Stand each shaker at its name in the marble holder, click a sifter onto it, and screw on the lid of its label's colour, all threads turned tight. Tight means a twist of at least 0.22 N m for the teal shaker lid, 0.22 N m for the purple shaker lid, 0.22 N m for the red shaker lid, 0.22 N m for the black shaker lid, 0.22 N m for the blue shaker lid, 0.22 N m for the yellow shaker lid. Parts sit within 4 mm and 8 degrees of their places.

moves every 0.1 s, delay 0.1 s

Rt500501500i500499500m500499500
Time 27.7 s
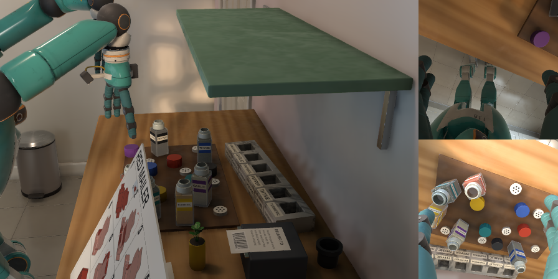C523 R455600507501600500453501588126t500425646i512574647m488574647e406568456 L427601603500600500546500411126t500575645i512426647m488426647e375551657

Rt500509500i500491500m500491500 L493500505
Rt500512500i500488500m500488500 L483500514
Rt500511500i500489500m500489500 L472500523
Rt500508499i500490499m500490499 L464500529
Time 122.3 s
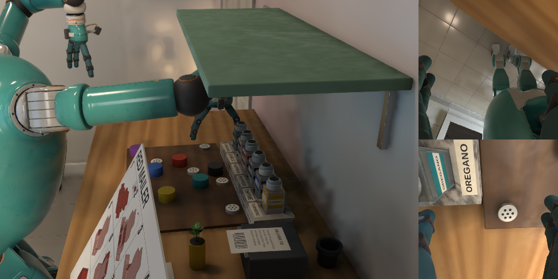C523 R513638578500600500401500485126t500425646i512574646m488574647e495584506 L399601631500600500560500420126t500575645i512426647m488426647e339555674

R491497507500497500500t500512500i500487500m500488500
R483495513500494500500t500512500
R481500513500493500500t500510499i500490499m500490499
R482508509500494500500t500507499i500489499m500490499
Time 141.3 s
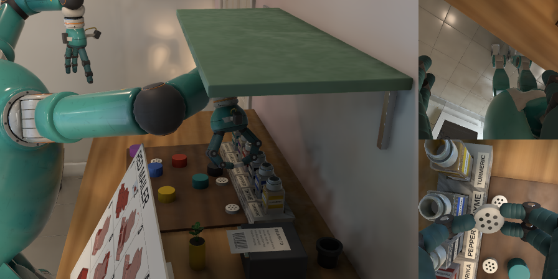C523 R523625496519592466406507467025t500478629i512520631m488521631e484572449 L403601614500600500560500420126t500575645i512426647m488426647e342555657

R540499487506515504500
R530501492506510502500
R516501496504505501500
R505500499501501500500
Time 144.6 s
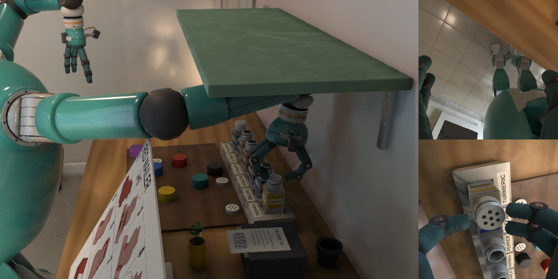C523 R543626481484599500401484496038t500472629i512526630m488526631e486575451 L402601614500600500560500420126t500575645i512426647m488426647e342554657

hold
hold
hold
hold
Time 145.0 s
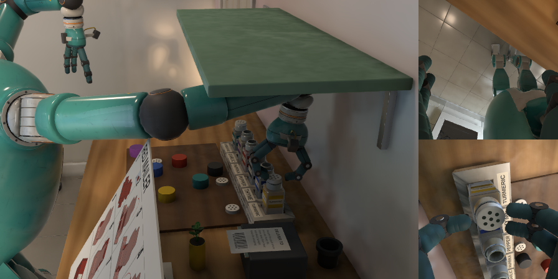C523 R544625481484599500401484496037t500473629i512527630m488526631e486575451 L402601614500600500560500420126t500575645i512426647m488426647e342555657

R502501499
R502498499
R501495501
R501494502
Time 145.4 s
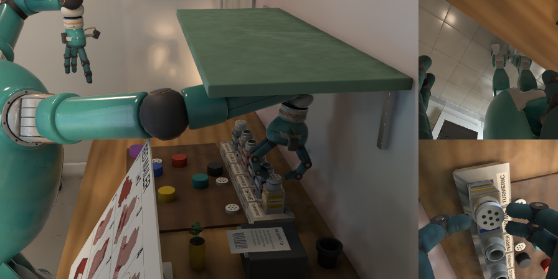C523 R544624480484599500401484496037t500473629i512527630m488526631e486575451 L402601614500600500560500420126t500575645i512426647m488426647e342555657

R501496501
R502503499
hold
hold
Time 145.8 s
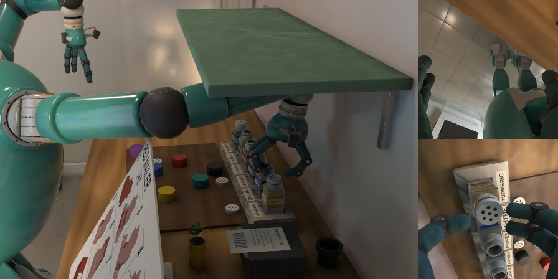C523 R544623481484599500401484496037t500473629i512527630m488526631e486575451 L402600614500600500560500420126t500575645i512426647m488426647e342555657

R501503500500500499500
R500504500500500497500
R500505499500500496500
R500504499500500496500
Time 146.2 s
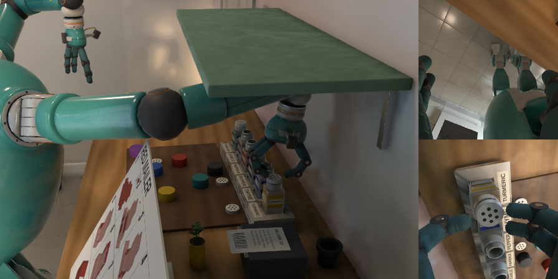C523 R544624481487599500401487496037t500473629i512527630m488526631e485575449 L402601614500600500560500420126t500575645i512426647m488426647e342555657

R500503500500500496500
R500503500500500496500
R499503500501500496500
R499504500501500496500
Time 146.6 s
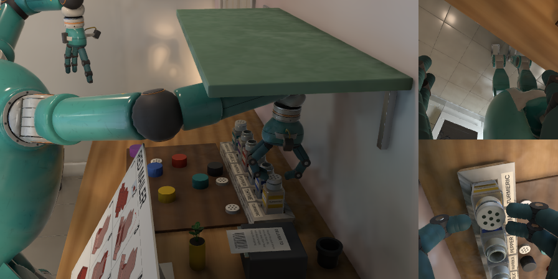C523 R544625481493600500400493496037t500473629i512527630m488526631e483574446 L402600614500600500560500420126t500575645i512426647m488426647e342555657

R499503499500500496500
R499503500500500496500
hold
hold
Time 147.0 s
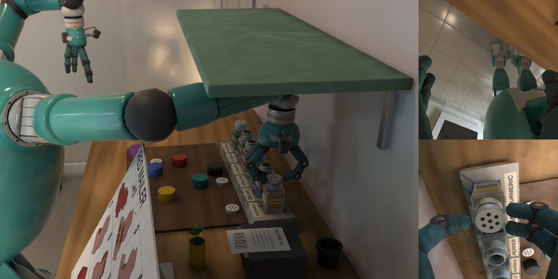C523 R543626481499600501400499496037t500473629i512527630m488526631e480572443 L402600614500600500560500420126t500575645i512426647m488426647e342554657

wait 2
R500500500t500495500i500504500m500504500
Rt500494500i500505500m500505500
R500499500
R500499498500501500500t500498500
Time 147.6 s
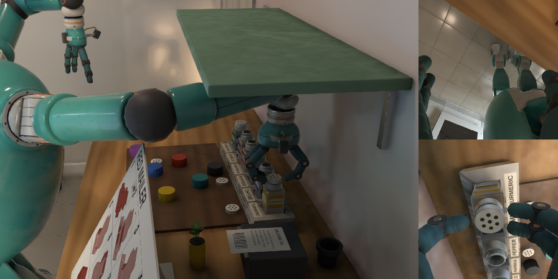C523 R543626481499600501400499496043t500469629i512529630m488529631e480572443 L402600614500600500560500420126t500575645i512426647m488426647e342554657

R497503493499505500500
R494507486499508500500
R492511480500509500500
R490513476501508500500
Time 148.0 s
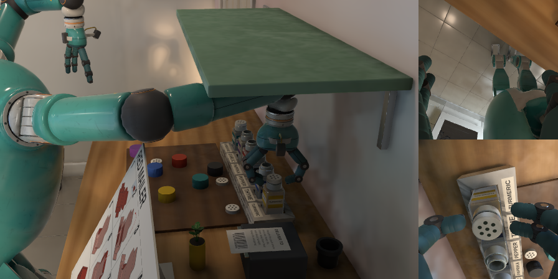C523 R542628478500600500400500502047t500467629i512531630m488531631e478572441 L402600614500600500560500420126t500575645i512426647m488426647e342555657

R489514475500506500500
R487513477500505500500
R480510486
R473507495
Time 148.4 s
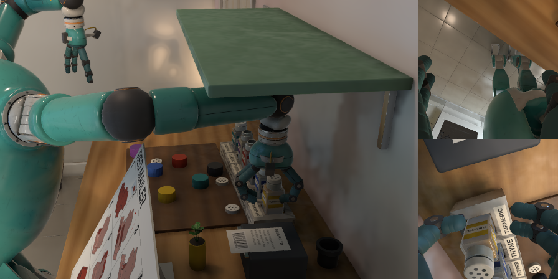C523 R537633467500600500401500512047t500467629i512531630m488531631e471569434 L402600614500600500560500420126t500575645i512426647m488426647e342555657

R470505500 L500500500
R470504501
R473504501
R477504501
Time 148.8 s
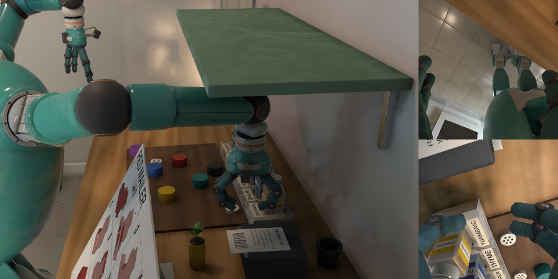C523 R525636466500600500401500513047t500467629i512531630m488531631e462564429 L402600614500600500560500420126t500575645i512426647m488426647e342554657

R486502501
hold
hold
hold
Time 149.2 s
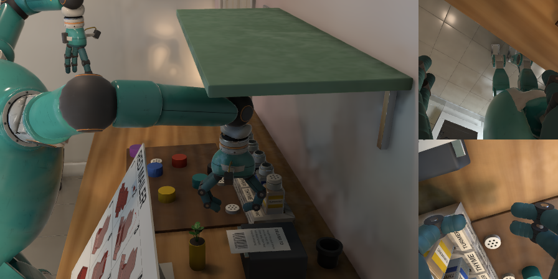C523 R519636467500600500401500513047t500467629i512531630m488531631e458561427 L402600614500600500560500420126t500575645i512426647m488426647e342554657

hold
hold
B501504500
B503511500
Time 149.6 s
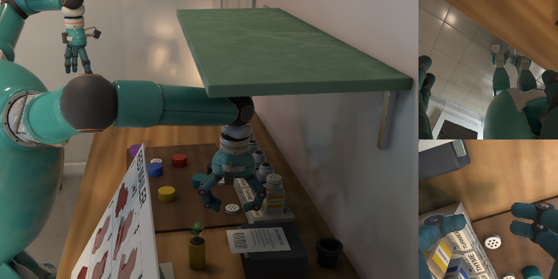C523 R519636467500600501401500513047t500467629i512531630m488531631e458562427 L402600614500600500560500420126t500575645i512426647m488426647e342554657

B504519500
B505526500
B506530500
B507532500
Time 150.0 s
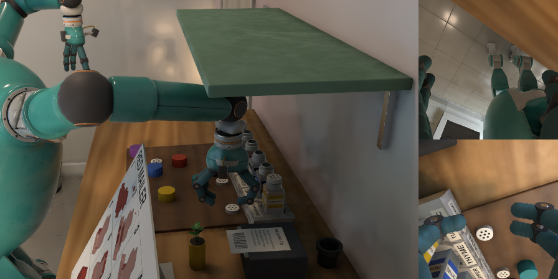C523 R515637475500600501401500513047t500467629i512531630m488531631e455562434 L399600622500600500560500420126t500575645i512426647m488426647e339554663

B507531500
B507528500
B505523500
B504517500
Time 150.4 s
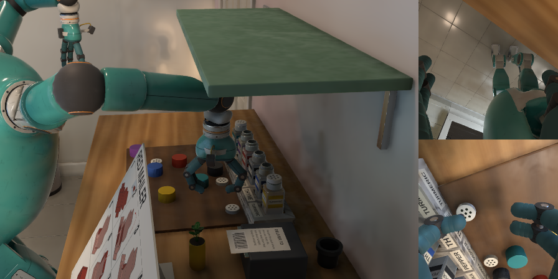C523 R509636488500600500401500513047t500467629i512531630m488531631e449562446 L393600635500600500560500420126t500575645i512426647m488426647e333554676

B502510500
hold
hold
hold
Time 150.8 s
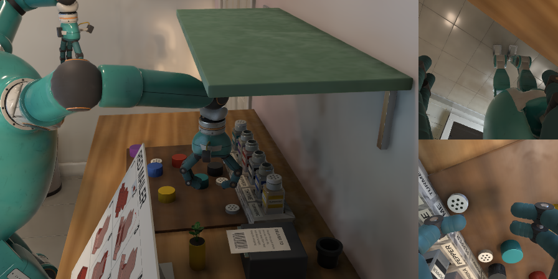C523 R508636491500600500401500513047t500467629i512531630m488531631e447562451 L391600638500600500560500420126t500575645i512426647m488426647e331555681

hold
hold
L500501501
R500507499e501494507 L501506500500500501500e512522509
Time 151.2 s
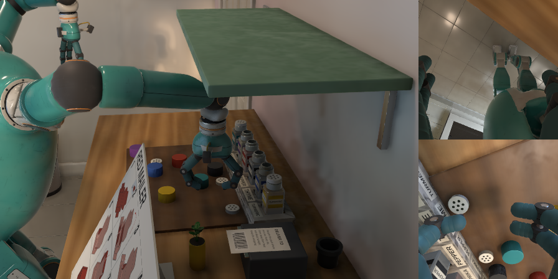C523 R508636491500600500401500513047t500467629i512531630m488531631e447562451 L392600638500600500560500420126t500575645i512426647m488426647e331555681

R500516499500500501500e501489516 L501514500e526548517
R499519501e500488522 L501519501e531560519
R500511501e497485523 L500513501e531554513
R500503500501501499500e496481521 L498503500e527539508
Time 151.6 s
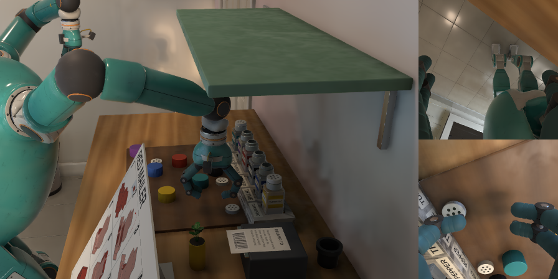C523 R508643491499600500401499512047t500467629i512531630m488531631e447558457 L392607638499600500560500420126t500575645i512426647m488426647e340571686

R500499499e498486513 L498498499501500499500e516520503
Le505505501
hold
hold
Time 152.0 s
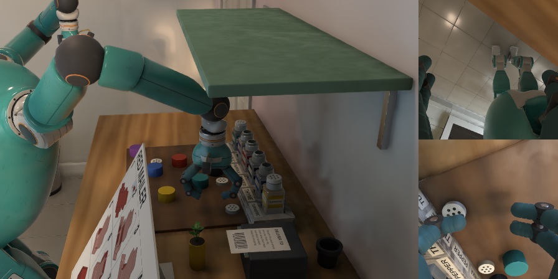C523 R508643491500600501401500513047t500467629i512531630m488531631e446553463 L391606638500600501560500420126t500575645i512426647m488426647e347581688

R500500500
hold
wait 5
Re500504495
Re500510490
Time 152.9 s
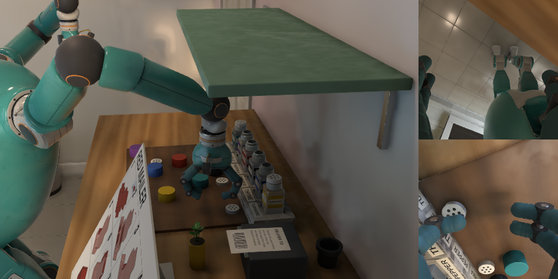C523 R508643491500600501401500513047t500467629i512531630m488531631e446553463 L391607638500600501560500420126t500575645i512426647m488426647e347581688

Re500513488
Re500514488
Re500514489
R500500500499499500500e500513490
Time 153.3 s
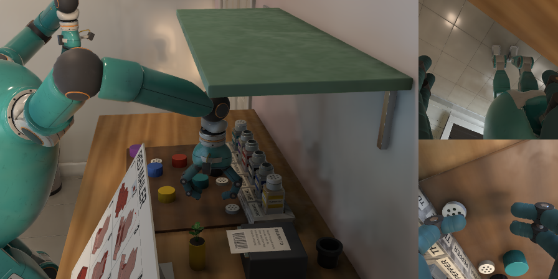C523 R508643491500600501401500513047t500467629i512531630m488531631e446558458 L391607638500600501560500420126t500575645i512426647m488426647e347581688

Re500513491
Re500512492
R500500500500500500500e500512493
Re500511493
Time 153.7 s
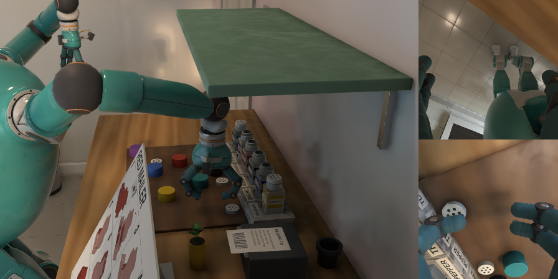C523 R508643490500600500401500513047t500467629i512531630m488531631e446564454 L391607638500600501560500420126t500575645i512426647m488426647e347581688

Re501512494
Re501511495
R500500501e501511495
R501499500e501511495
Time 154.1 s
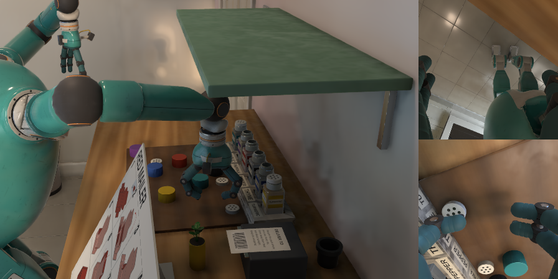C523 R508643490500600501401500513047t500467629i512531630m488531631e446569451 L391607638500600501560500420126t500575645i512426647m488426647e347581688

Re501511496
R500500500e501511496
Re500510496
hold
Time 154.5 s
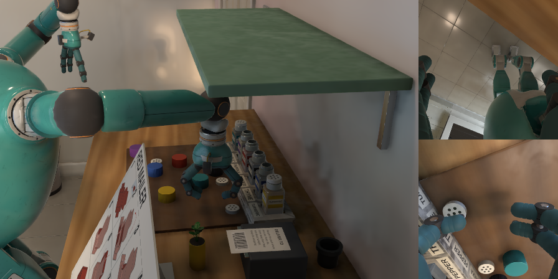C523 R508643491500600501401500513047t500467629i512531630m488531631e447573449 L391607638500600501560500420126t500575645i512426647m488426647e347581688

hold
hold
R502496501500491501500t500504500i500495500m500495500
R504493501500481502500
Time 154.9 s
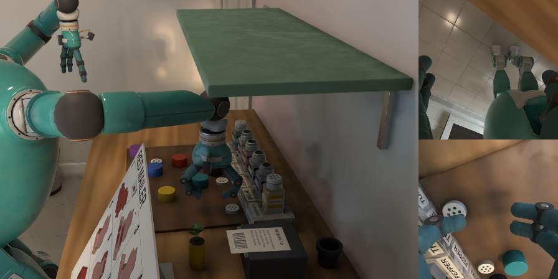C523 R508643491500600501401500513047t500467629i512531630m488531631e447575449 L391607638500600501560500420126t500575645i512426647m488426647e347581688

R505490502499473503500t500504500
R506489502499468503500t500505499i500498499m500498499
R506488502499465504500t500502500i500499500m500499500
R506488501498465504500t500502499i500497499m500497499
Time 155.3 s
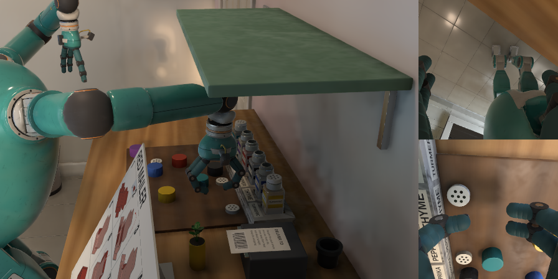C523 R510638491495600498405495469037t500473629i512527630m488526630e451575451 L391607638500600501560500420126t500575645i512426647m488426647e347581688

R507488502497464503500t500498500i500500501m500500501
R507489502497464503500t500499501
R507490501497465503500t500499501
R508491501496465502500m500501500
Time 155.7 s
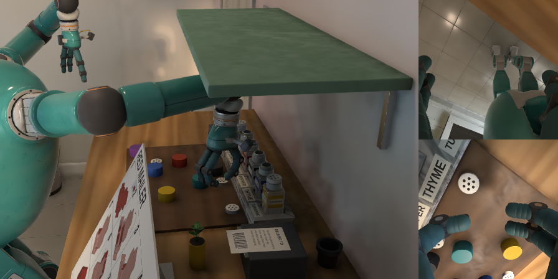C523 R512634492492599491430488430036t500472629i512526631m488526631e456575455 L391607638500600501560500420126t500575645i512426647m488426647e347581688

R508491501496464501500
R508491501496464501500
R509492499496464501500
R510493499497464500500
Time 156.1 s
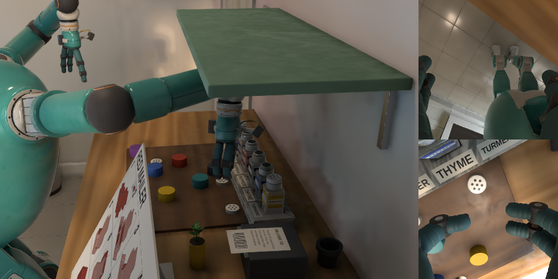C523 R517629492498598481482481404037t500472630i512526631m488527631e459575457 L391607638500600501560500420126t500575645i512426647m488426647e347581688

R511495498497465500500
R513496497497464499500e499503498
R514497496498464499500
R515497496499464499500
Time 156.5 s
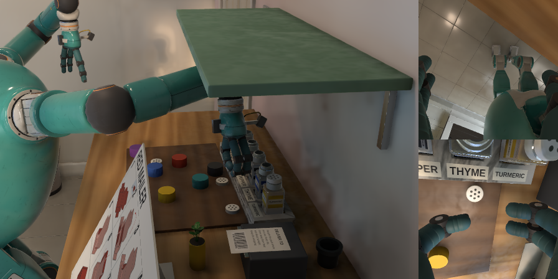C523 R522627491510597478535476409037t500472630i512526631m488527631e459575457 L391607638500600501560500420126t500575645i512426647m488426647e347581688

R515498495499465499500
R516499495499466499500
R514500495499472499500
R510500496499480499500
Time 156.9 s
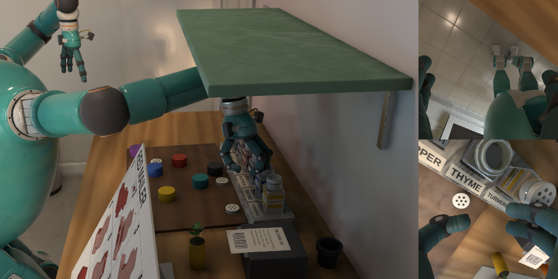C523 R529626489521596483574473438037t500472630i512526631m488527631e457575456 L391607638500600501560500420126t500575645i512426647m488426647e347581688

R505500498499490499500
R502499500500497500500
R500500500
hold
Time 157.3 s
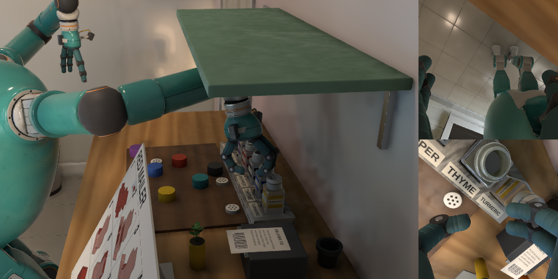C523 R531626488523596486582473449037t500472630i512526631m488527631e456575455 L391607638500600501560500420126t500575645i512426647m488426647e347581688

hold
hold
R504498497
R510497494
R515498492
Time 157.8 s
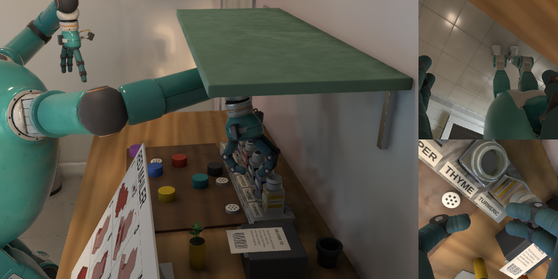C523 R532625487523596486582473449037t500472630i512526631m488527631e456575455 L391607638500600501560500420126t500575645i512426647m488426647e347581688

R517500491500500499500
R514500493
R509500495
R504504498
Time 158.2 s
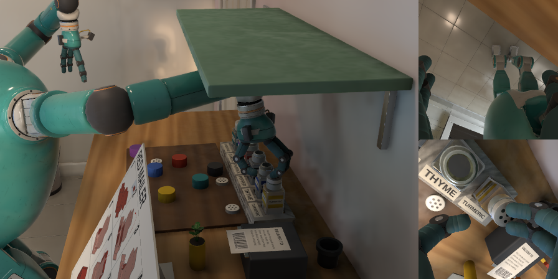C523 R538625484524596486581472449037t500472630i512526631m488527631e459575457 L391607638500600501560500420126t500575645i512426647m488426647e347581688

R501508500
R500511500
R500514500
R499516500m500499501
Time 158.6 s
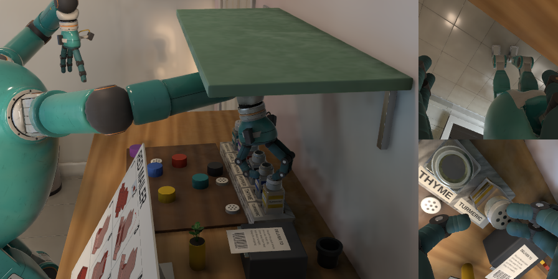C523 R539626483525596485581471449038t500472630i512527629m488528629e459575457 L391607638500600501560500420126t500575645i512426647m488426647e347581688

R499519500
Rm500498503
Ri500499504m500497504
Ri500498505m500497505
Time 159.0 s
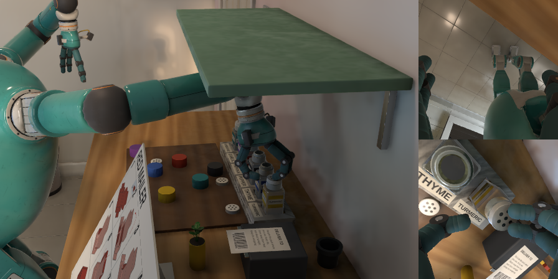C523 R539627483527595485580469449039t500472630i512528628m488529628e459575457 L391607638500600500560500420126t500575645i512426647m488426647e347581688

Rm500496505
R500515500m500496506
R500506500i500498506
R499496500501500504500
R497495500501504503500i500498504m500496504
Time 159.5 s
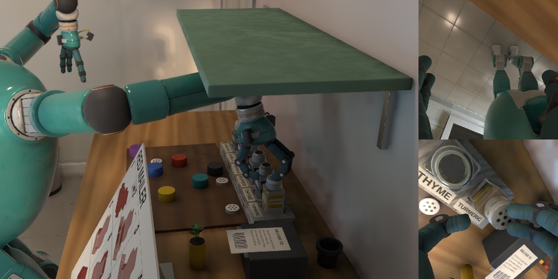C523 R539626483526595484580469449038t500472630i512527630m488528630e459575457 L391607638500600500560500420126t500575645i512426647m488426647e347582688

R495497500501510502500
R489499500501520501500i500500499m500499499
R484500500500530500500i500501497m500501497
R482502500500535500500i500501497m500502497
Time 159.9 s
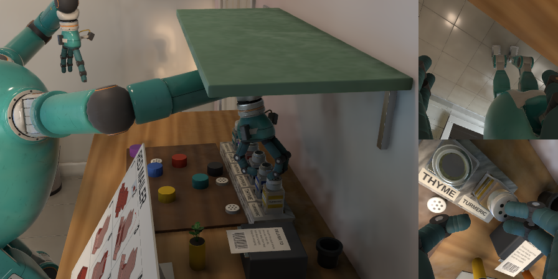C523 R537625483521596482572472436035t500472630i512525634m488524634e459575458 L391607638500600501560500420126t500575645i512426647m488426647e347581688

R482503501500537501500
R483502501500539501500
R484502501501539501500
R485502500502539500500
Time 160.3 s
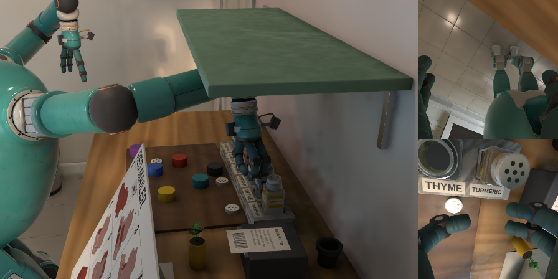C523 R529626483509596474528472408037t500472630i512526631m488526631e461575459 L391607638500600501560500420126t500575645i512426647m488426647e347581688

R487502501502539500500
R489502501502539500500
R490502502503538500500
R490502502503538499500
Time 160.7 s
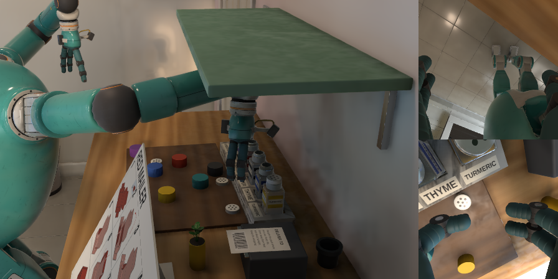C523 R522626484494597477471476407037t500472630i512526631m488526631e462575460 L391607638500600501560500420126t500575645i512426647m488426647e347581688

R491502501503538498500
R493502502503539498500
R494502503502539498500e494503493
R495503503502538497500
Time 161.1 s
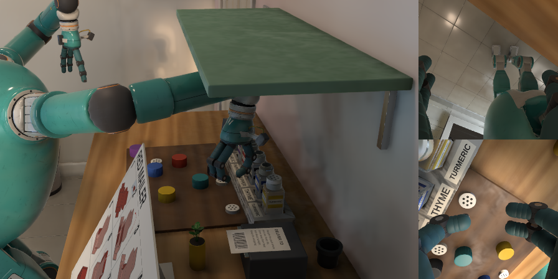C523 R518627485487598488424482437037t500472630i512526631m488526631e460575458 L391607638500600501560500420126t500575645i512426647m488426647e347581688

R495504504501541496500
R496505503500540497500
R498505503500538497500
R500506504500538496500
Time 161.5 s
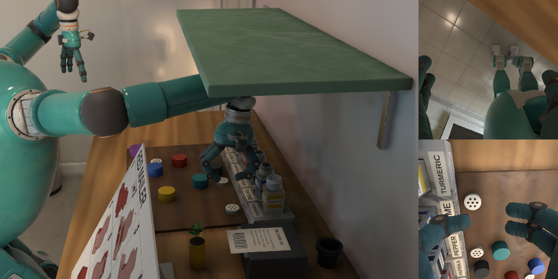C523 R516629486488599498401488489037t500472630i512526631m488526631e457576455 L391607638500600501560500420126t500575645i512426647m488426647e347581688

R501506504499539496500
R503507504499539497500
R504508505499538498500
R505510505498538498500
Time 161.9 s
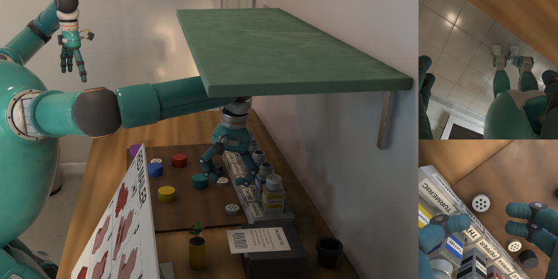C523 R517632488494600503411494545037t500472630i512526631m488526631e454575453 L391607638500600501560500420126t500575645i512426647m488426647e347581688

R505511505497539498500e502503500
R506513504497537498500
R506515505498533499500
R504518503498525500500
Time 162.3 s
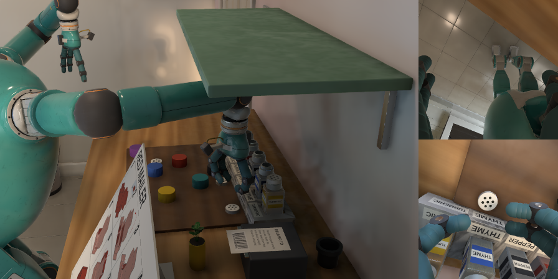C523 R519636490499600502449498586037t500472630i512526631m488526631e455575454 L391606638500600501560500420126t500575645i512426647m488426647e347581688

R503517502499516500500
R502511501499508500500
hold
hold
